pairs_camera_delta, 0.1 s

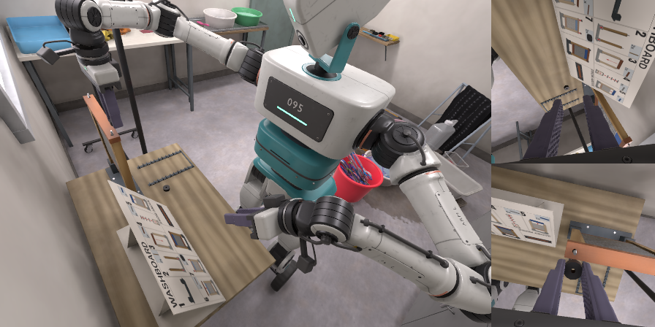R -365 -121 649, -13 70 71, -67 -59 46, 25. L -24 131 580, -65 15 75, -73 15 -66, 32. Base. Camera 832, 13 -70 -71

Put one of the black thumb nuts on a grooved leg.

R: position x=+0 y=+1 z=+2 rotation rx=+0.0 ry=+0.0 rz=+0.2 grip=-25 | L: position x=+0 y=+0 z=+0 | base forward=+0 left=+0 turn_left=+0.0
